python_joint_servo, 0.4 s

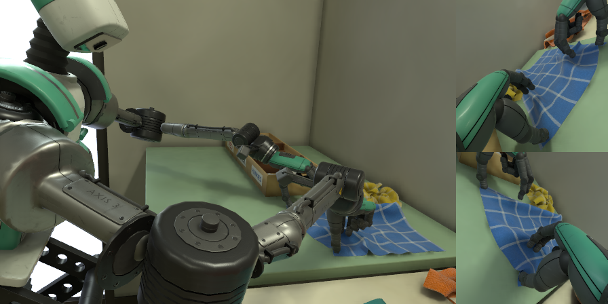R joints 85 44 -74 91 77 -42 -2, 647 -80 22, 15 16 -98, 68 70 22, 44, tips 14 17 125, 24 77 125, 6 77 125, -10 40 66, -22 39 59. L joints 71 49 -62 101 51 -36 21, 649 99 32, 32 -22 -92, -77 51 -39, 73, tips 15 -3 124, 23 -92 125, 6 -92 125, -9 -40 66, -21 -39 59. Torso joints 139. Base. Camera 261 -688 377, 22 94 -26, 98 -21 4
right.servo_j([1.481, 0.768, -1.297, 1.582, 1.346, -0.727, -0.038])
right.gripper.move(0.044)
right.move_thumb(0.014, 0.017, 0.125)
right.move_index(0.024, 0.077, 0.125)
right.move_middle(0.006, 0.077, 0.125)
right.move_ring(-0.010, 0.040, 0.066)
right.move_little(-0.022, 0.039, 0.059)
left.servo_j([1.241, 0.856, -1.088, 1.769, 0.886, -0.635, 0.368])
left.gripper.move(0.073)
left.move_thumb(0.015, -0.003, 0.124)
left.move_index(0.023, -0.092, 0.125)
left.move_middle(0.006, -0.092, 0.125)
left.move_ring(-0.009, -0.040, 0.066)
left.move_little(-0.021, -0.039, 0.059)
torso.move(0.139)
base.move(0.000, 0.000, 0.000)

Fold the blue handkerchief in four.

right.servo_j([1.476, 0.759, -1.287, 1.558, 1.432, -0.749, -0.157])
right.gripper.move(0.048)
right.move_thumb(0.016, 0.014, 0.125)
right.move_index(0.024, 0.076, 0.125)
right.move_middle(0.006, 0.076, 0.125)
right.move_little(-0.021, 0.039, 0.059)
left.servo_j([1.247, 0.879, -1.101, 1.767, 0.963, -0.613, 0.297])
left.gripper.move(0.078)
left.move_thumb(0.015, 0.002, 0.123)
left.move_ring(-0.010, -0.040, 0.065)
